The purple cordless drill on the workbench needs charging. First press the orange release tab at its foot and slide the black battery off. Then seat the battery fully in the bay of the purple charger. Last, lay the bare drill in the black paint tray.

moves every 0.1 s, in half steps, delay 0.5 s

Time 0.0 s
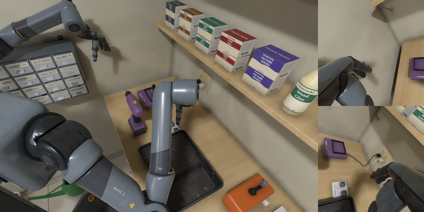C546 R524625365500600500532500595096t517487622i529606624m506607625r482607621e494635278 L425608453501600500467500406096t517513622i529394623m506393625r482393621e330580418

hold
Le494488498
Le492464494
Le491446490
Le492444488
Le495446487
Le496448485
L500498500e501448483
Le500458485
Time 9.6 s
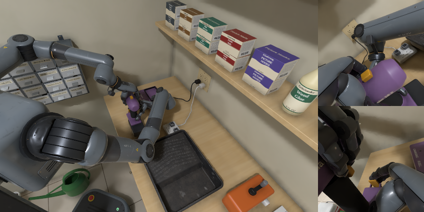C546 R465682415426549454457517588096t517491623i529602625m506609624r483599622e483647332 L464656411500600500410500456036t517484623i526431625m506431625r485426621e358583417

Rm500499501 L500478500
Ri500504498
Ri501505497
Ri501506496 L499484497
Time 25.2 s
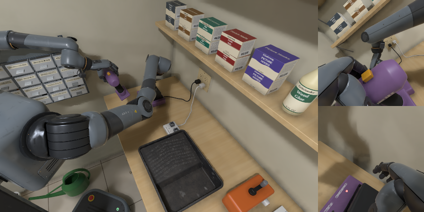C546 R487666465487599490455503589096t517474616i531619615m506620617r481620612e481620364 L439633434529594518421534450036t517485623i525433625m506432624r485428621e318575415

R459468469481498533500i499495503m500495502r500495502 Lr499503500
R461470468481496533500t500501500i499494502m500491501r501494501 Lr499503499
R461470468483496534500t500504501i499492501m500495500r501494500 Lr499503499
R461470468483498534500t500509502i499491501m500491500r501490500 Lr499503499
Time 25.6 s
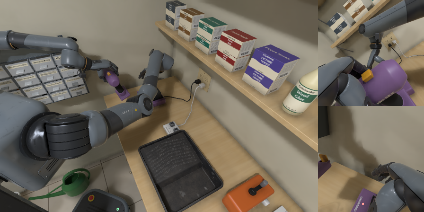C546 R478658458464591478452503588096t517484620i530613620m506612622r481613618e481619365 L439633434529594518421534450036t517485623i525433625m506432624r485428621e318575415

R459470468481498533500i499494500m500494500r500495500 Lr499503499
R459470469482496532500t500508501i500495500m500490500r500495500 Lr499503499
R459472469482496532500t500505500i500495500m500495500r500495500 Lr499503500
R467476475486498527500t500504500i499495500m500495500r500495500 Lr499502500
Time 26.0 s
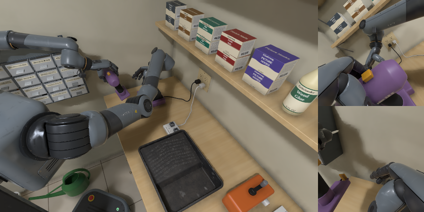C546 R469652452445576466449502586096t517488622i529603624m506603624r482603621e481620364 L439633434529594518421534450036t517485623i525433625m506432624r485428621e318575415

Rt500504500m500497500r500496500 Lr499503500
R496496494t500504500 Lr499503499
Ri500498500 Lr499503499
Rt500508500i500494500m500497500 Lr499503499
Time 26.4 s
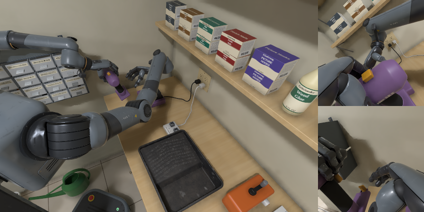C546 R460645445430556456447501585079t517498624i528594625m506593624r483594621e479625362 L439633434529594518421534450036t517485623i525433625m506432624r485428621e318575415

R487504490t499504500i500497500m500497500r500496500 Lr499503499
R465516474499500502500t500501500m500499500 Lr499503499
R452524464t500508500i500494500m500496500r501493500 Lr499502500
R452524464499500502500t500503500i500495500m500495500r500496500 Li499520493r499502500
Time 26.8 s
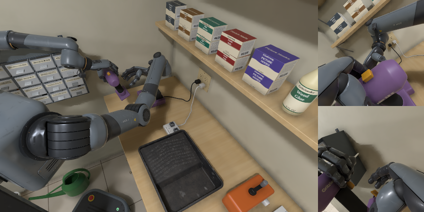C546 R457642443425547453447500585070t517503624i527590625m506590624r484590621e479627361 L439633434529594518421534450036t517485623i525433625m506432624r485428621e318575415

R456522470t500508500i500495500m500490500r500495500 Li499520493r499502500
R460522472t500503500i500495500m500495500r500495500 Lr499503499
R470516479t500503500m500495500r500495500 Lr499503499
R485508489t500503500r500496500 Lr499503499
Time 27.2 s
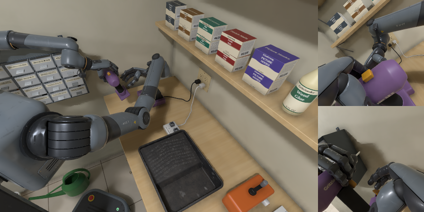C546 R451646439425546453447500585061t517508624i527585625m506587624r484585621e477635356 L439633434529594518421534450036t517485623i525433625m506432624r485428621e318575415

Rt500504499i500498500 Lr499503500
Rt500501500i500499500 Lr499502500
R499498497t500504500i500495500m500495500r500495500 Lr499503499
Rt500504500 Lr499503499
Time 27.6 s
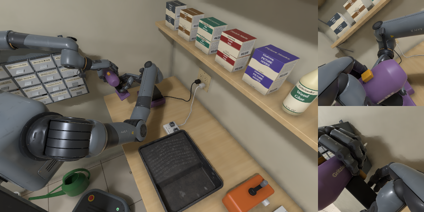C546 R443650434425546453447500585048t517514624i526578625m506579624r485579621e474642350 L439633434529594518421534450036t517485623i525433625m506432624r485428621e318575415

Rt500505500i500495500m500495500r500495500 Lr499503499
Rt500504500i500495500m500495500r500495500 Lr499502500
Rt500504500i500495500m500495500r500495500 Lr499502500
Rt500504500i500495500m500495500r500495500 Lr499503499
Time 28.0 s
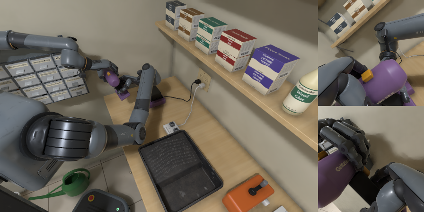C546 R443651433425546453447500585041t517517624i526575625m506575624r485575621e474643349 L439633434529594518421534450036t517485623i525433625m506432624r485428621e318575415

Rt500504500i500495500m500495500r500495500 Lr499503499
Rt499505500i500495500m500495500r500495500 Lr499503499
Rt499500500i500495500m500495500r500500499 Lr499503499
Ri500499500m500498500r500501500 Lr499503499
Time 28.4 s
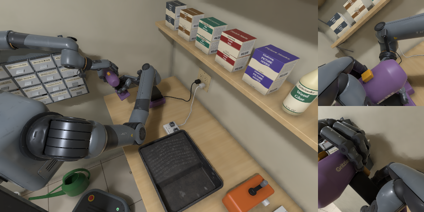C546 R442651433425546453447500585030t517522624i526569625m506569624r485569621e474643349 L439633434529594518421534450036t517485623i525433625m506432624r485428621e318575415

Rt501513497i500494498m500498499r500498499 Lr499502500
Rt503525492i499488495m500495497 Lr498502500
Rt504532488i499484494m500492496r500496499 Lr499503500
Rt503529489r500496499 Lr499503499
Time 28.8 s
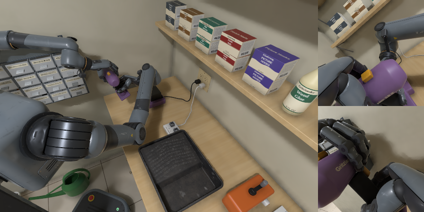C546 R442651433425546453447500585022t517525624i525564625m506564625r486565621e474643349 L439633434529594518421534450036t517485623i525433625m506432624r485428621e318575415

Ri499485495m500492497r500495499 Lr499503499
Rt503526490 Lr499503499
Lr498502500
Rr500494498 Lr498502500
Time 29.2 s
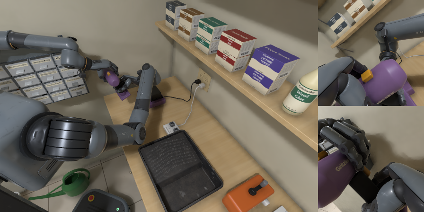C546 R442651433425546453447500585016t517529623i525561624m506562624r486566621e474643349 L439633434529594518421534450036t517485623i525433625m506432624r485428621e318575415

Lr498502499
L498500495t501485499i500510498m500506498r499501500
Lt501500500i500501500m500501500
Lt500501500i500499500m500499500r500499500
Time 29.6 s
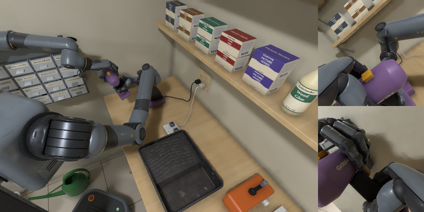C546 R442651433425546453447500585014t517531622i525561624m506562624r486566621e474643349 L439633435529594518421534450036t517485623i525433625m506433624r485428621e318575415

R500494500500500500500 L499496497t500501500i500499500m500498500r500498500
Li500499500m500498500r500497500
Lt500501500i500498500m500497500r500497500
Lt500506500i501487499m500487499r499491500
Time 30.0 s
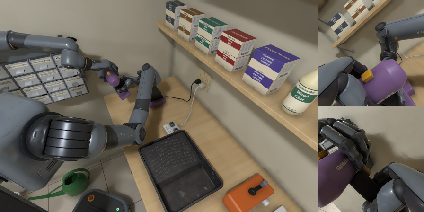C546 R442651433425546453447500585014t516531622i525561624m506561624r486565621e474643349 L439633434529594518421535450037t517486623i525432625m506432624r485428621e318575415

Lt500512500i502479499m500484500r499487500
Lt500516500i502481500m500483500r499486500
Rt505524491i499484494 Lt500513499i501491500
Lt499507499
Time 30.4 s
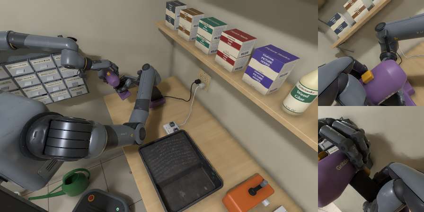C546 R443651433425545453447500585014t516531622i525561624m506561624r486565621e474643349 L439633434529594518421534450043t517490623i526430625m506429625r485426621e318575415

hold
Lt499499500r500499500
Lt500497501
Lt500496501
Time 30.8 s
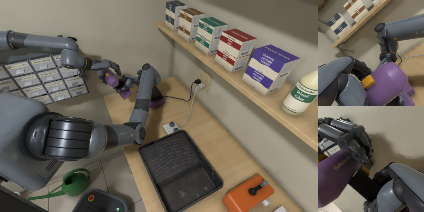C546 R443651433425545452447501585011t516532622i525561624m506559623r486562620e474643349 L439633434529594518421534450078t517505623i528409625m506411625r484411621e318575415

Ri499483494m500498499 Lt500495501
Lt500494501
Lt499494501
Lt499495501
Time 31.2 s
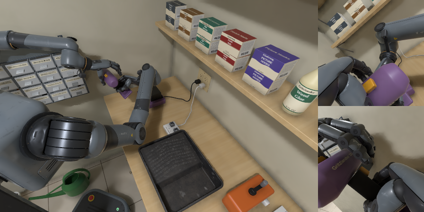C546 R443651433425545452447501585010t517533621i525561624m506558623r486561619e474643349 L439633434529594518421534450084t517509622i528409625m506409625r483409621e318575415

hold
Lt500496501
hold
Lt500496500
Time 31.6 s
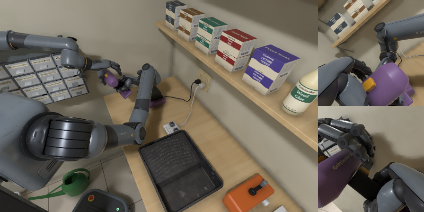C546 R443651433425545452447501585010t517533621i525561624m506558623r486561619e474643349 L439633434529594518421534450080t517505623i528409625m506409625r483409621e318575415

hold
hold
hold
R512502488 L494482493t500503501i500495500m500495500r500495500
